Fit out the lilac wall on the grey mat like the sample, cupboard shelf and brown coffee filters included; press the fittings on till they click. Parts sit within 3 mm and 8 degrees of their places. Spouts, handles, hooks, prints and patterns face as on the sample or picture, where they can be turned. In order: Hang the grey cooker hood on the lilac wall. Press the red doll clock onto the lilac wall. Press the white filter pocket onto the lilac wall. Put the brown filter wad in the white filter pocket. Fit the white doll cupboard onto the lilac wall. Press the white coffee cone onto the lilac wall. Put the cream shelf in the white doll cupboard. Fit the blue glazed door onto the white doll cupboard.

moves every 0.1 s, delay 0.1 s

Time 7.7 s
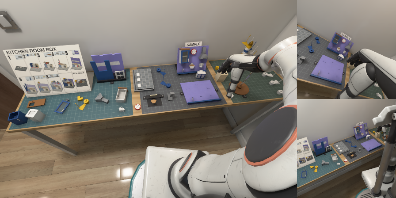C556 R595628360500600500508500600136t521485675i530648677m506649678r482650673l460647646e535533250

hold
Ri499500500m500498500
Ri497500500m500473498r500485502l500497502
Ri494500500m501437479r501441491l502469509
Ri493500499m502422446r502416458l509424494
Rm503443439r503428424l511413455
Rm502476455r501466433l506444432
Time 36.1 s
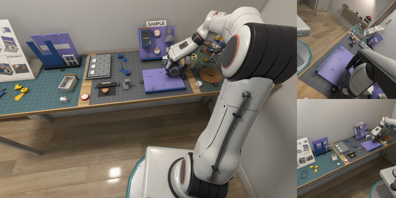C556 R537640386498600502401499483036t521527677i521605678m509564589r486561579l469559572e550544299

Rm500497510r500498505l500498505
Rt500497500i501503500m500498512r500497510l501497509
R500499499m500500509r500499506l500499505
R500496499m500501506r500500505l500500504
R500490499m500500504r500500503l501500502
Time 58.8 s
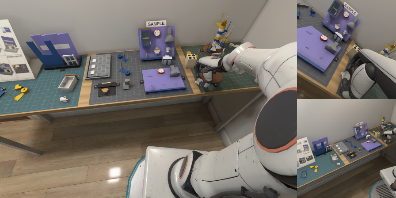C556 R568637372499600501485499599018t524538655i524594657m509562591r486559581l469558573e539533254

R481472499499510500500
R478481499499513500500
R477485499499514500500m500501500r499502499
R479489499500515500500
R481495500500515500500
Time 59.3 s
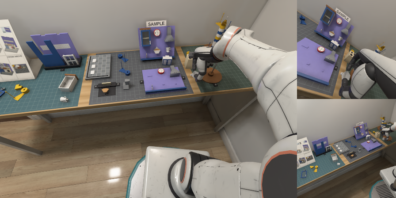C556 R557627372500600500509500600019t524538655i524594657m509564589r486561579l469559572e538534242

R482498499500516500500
R482498499500516500500
R482499499500517500500
R482500500500518500500
R481500500500520500500
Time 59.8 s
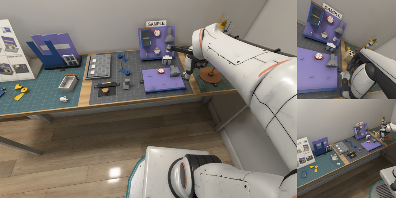C556 R547626372500600500540500592019t524538655i524594657m509564589r485561579l469559572e541534240

R478499500499523500500
R476499500499526499500
R474500500500529499500
R472502499500530500500
R471505499499529500500
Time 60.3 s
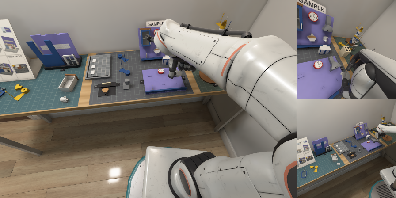C556 R535626371500600501576499565019t524538655i524594657m509564589r485561579l469559572e543533249

R472509499498528500500
R475517498498526501500
R479525498498524501500
R487529499498518501500
R494527499499512501500
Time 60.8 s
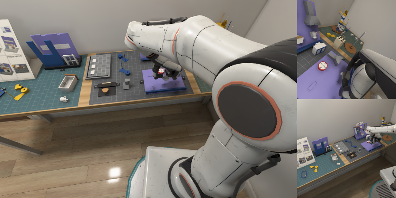C556 R522634371501600501598499522019t524538655i524594657m509564589r485561579l469559572e535534270

R499521498499506501500
R500513499
R501506499
hold
hold
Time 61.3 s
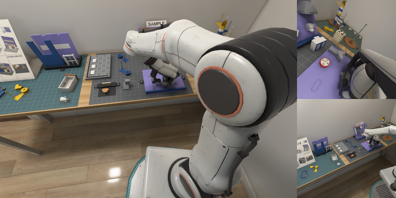C556 R520642371501600500599500514019t524538655i524594657m509564589r485561579l469559572e531536277

hold
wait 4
R502501499500499500500
R502503498501498499500
R501504498501497499500
R500504499500497499500
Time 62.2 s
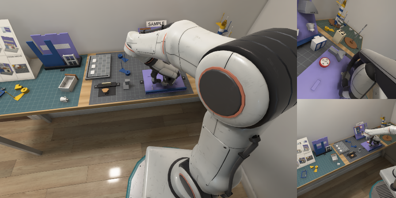C556 R521643370501600500599499516019t524538655i524594657m509564589r485561579l469559572e531535276

R500504499500498500500
R501504499
R502504499
R501505499t500509497i502491496
R501507499
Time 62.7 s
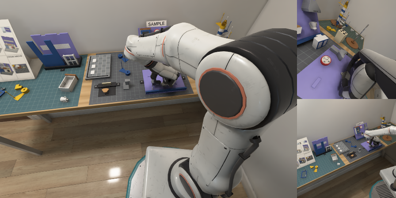C556 R521645370501600501598499519019t524538654i524593657m509564589r485561579l469559572e531535277

R502508499
R501500500500500500500
hold
hold
R501500499
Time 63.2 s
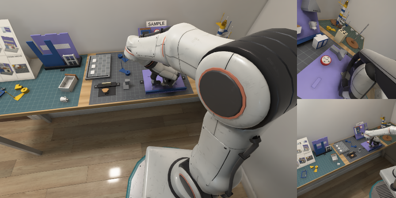C556 R521645370501600501598499518019t524538654i525593656m509564589r485561579l469559572e531535277

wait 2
Ri501492497
Rt500504499i500496499
Rt500499500i500501500
hold
Rt500498500i500502500
Rt500497500i500503500
Rt499495501i499504500
Rt499495501i500503500
Rt499494501
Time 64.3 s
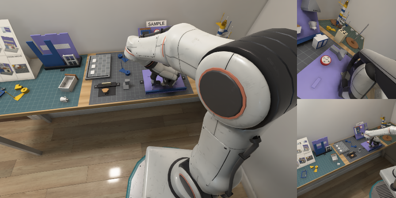C556 R521645370501600501598499518023t525536654i524597656m509564589r485561579l469559572e531535277

hold
Rt498495500r501500500l499500500
R500496498
R500491498
R500484499
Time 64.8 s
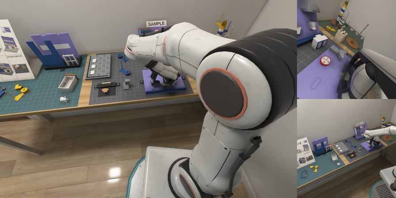C556 R521644370501600500598499518030t523530655i524598656m509564589r486561579l468559572e531535276

R500478500t500502500i500501500m500499505r499499502l501500502
R500479500t500504500i499501500m500499508r499499505l502496504
R501485500m500499508r500495507l501499506
R501492499m500500509r500497509l502497505
Rm500499508r500500506l501499507
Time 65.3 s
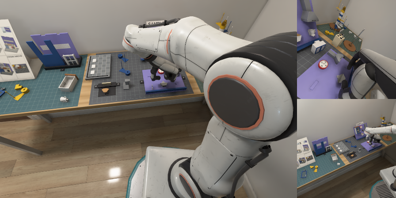C556 R521635370501600501598499519026t523533655i524599656m509562599r486557587l469557578e533534273

Rr500500506
Rm500500503r500500503l500501504
Rt501501500i500499500r500500503l501500502
R500494500r500500502
R500486500
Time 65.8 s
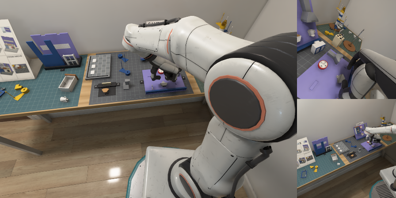C556 R521635370501600501598499519025t523534655i524599656m509562605r486557593l470556584e533534273

R492476499500496500500t500501500
R480471497499490500500m500500501
R471477496499482500500
R467488495500475500500
R469498495500471500500
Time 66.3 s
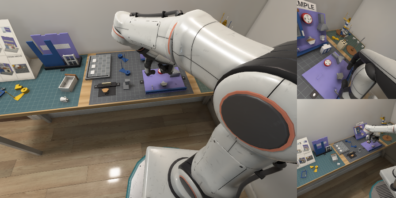C556 R509623369502600500590498543024t524535655i524598656m509562606r486557594l470555584e535533266

R471500495499469501500
R474500496499469501500
R476500496500469501500
R478500496500470502500
R479500497500470502500
